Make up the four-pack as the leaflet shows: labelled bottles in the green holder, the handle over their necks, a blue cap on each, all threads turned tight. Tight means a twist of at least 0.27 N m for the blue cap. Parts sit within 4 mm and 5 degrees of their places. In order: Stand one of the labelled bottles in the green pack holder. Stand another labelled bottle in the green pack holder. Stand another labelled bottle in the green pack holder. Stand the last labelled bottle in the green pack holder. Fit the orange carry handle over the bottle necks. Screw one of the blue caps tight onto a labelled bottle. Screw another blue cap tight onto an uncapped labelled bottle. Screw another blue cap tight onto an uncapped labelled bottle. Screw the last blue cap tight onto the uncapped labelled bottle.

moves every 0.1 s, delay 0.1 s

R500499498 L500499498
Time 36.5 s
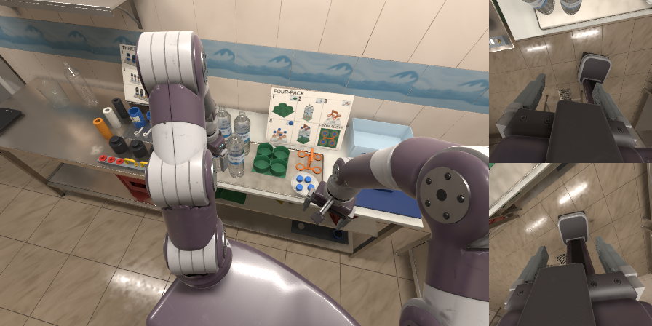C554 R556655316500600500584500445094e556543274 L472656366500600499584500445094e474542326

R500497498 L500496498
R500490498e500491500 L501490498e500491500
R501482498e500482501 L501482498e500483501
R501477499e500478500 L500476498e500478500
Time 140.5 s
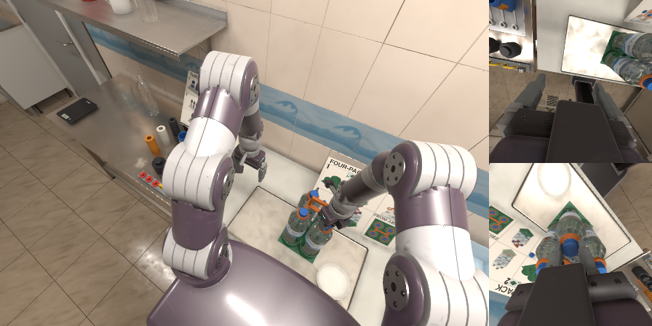C554 R570688322500600500406500467031e567566296 L504671365500600500583500444094e493553333

R501499497500502500510
R501498498500501500507
hold
hold
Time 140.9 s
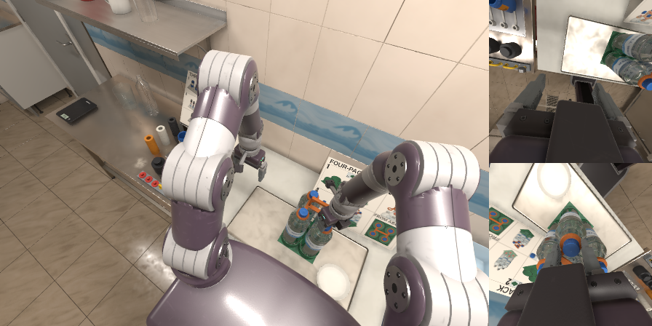C554 R570688321500600500405500468038e566566295 L503671365500600500583500444094e492553332

R499497497
R498490496
R499481493500501500500 L501500499
R508475485500504500500
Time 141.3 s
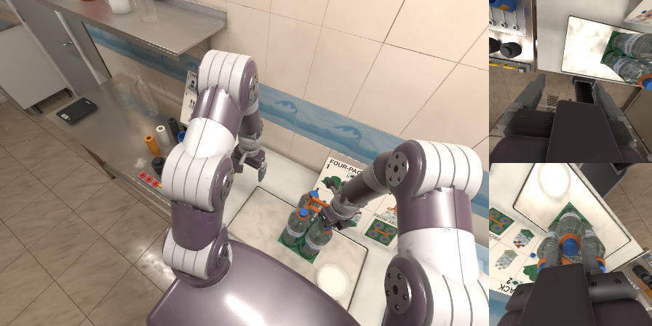C554 R569685320500600500405500468038e566562292 L503671365500600500583500444094e492553332

R520473476500507500540
R531478466500505500540
R538484459499501500540
R536488458499498500515
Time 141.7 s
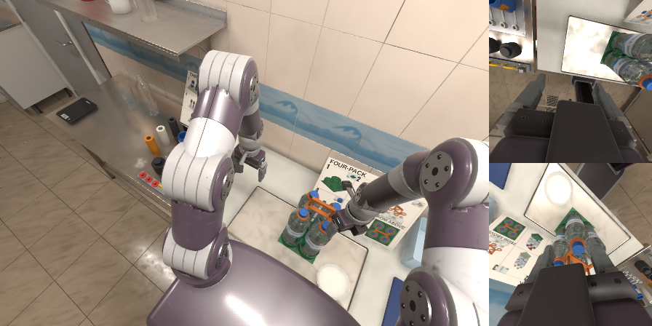C554 R580674309500600501403500475091e574552281 L504671365500600500583500444094e493553332

R530491459499497500500
R521493467499494500500
R514495478499491499500
R507497488499494499500
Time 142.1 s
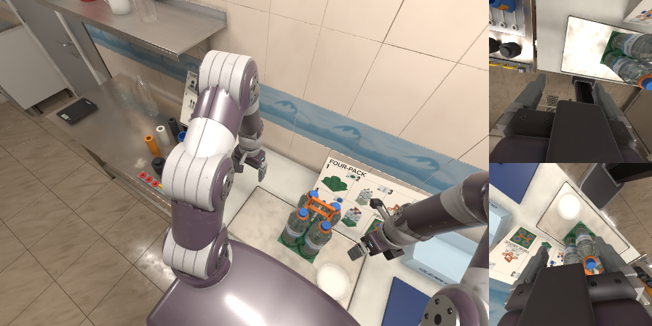C554 R590671295499600501405500469093e579548273 L503671365500600500583500444094e492553332

hold
hold
hold
hold
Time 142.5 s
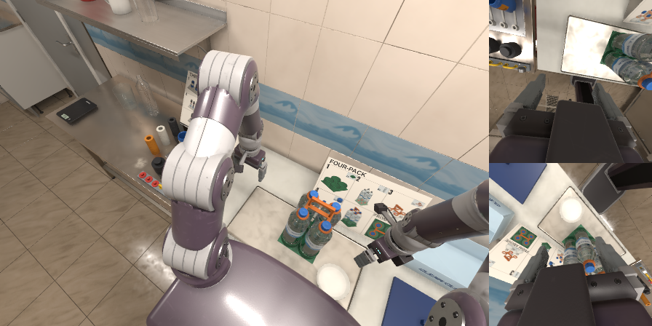C554 R593670292500600500407500464093e580547271 L503671365500600500583500444094e492553332

hold
R500501498
hold
hold
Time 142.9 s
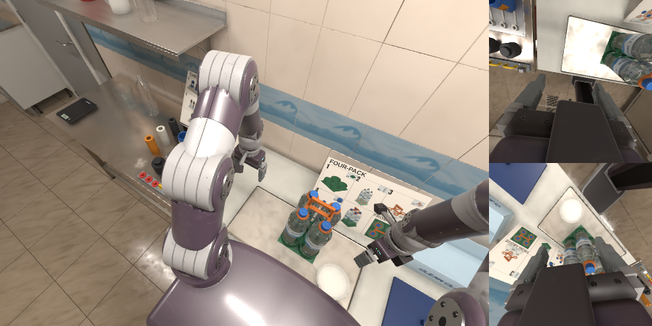C554 R593670292500600500407500464093e581547272 L503671365500600500583500444094e492553332

R499500499
hold
hold
hold
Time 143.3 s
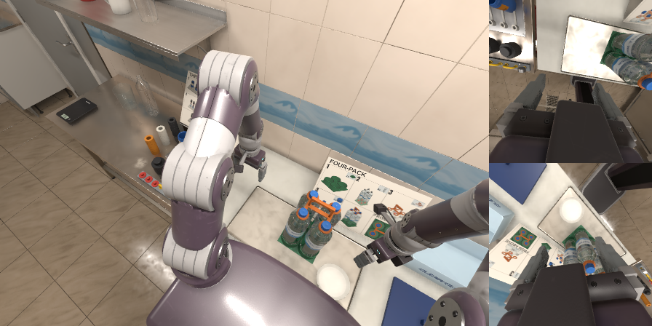C554 R592671292500600500406500465093e580547272 L503671365500600500583500444094e492553332

hold
hold
hold
hold
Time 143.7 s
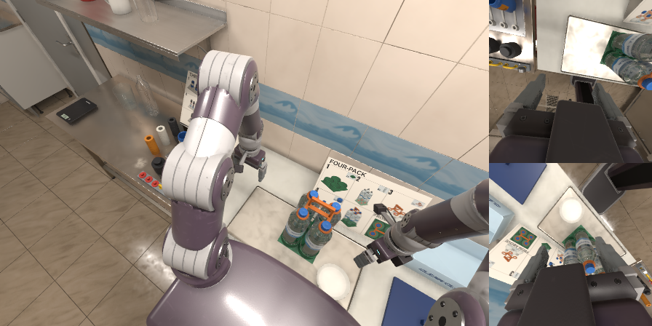C554 R592671292500600500407500465093e580547272 L503671365500600500583500444094e492553332

done
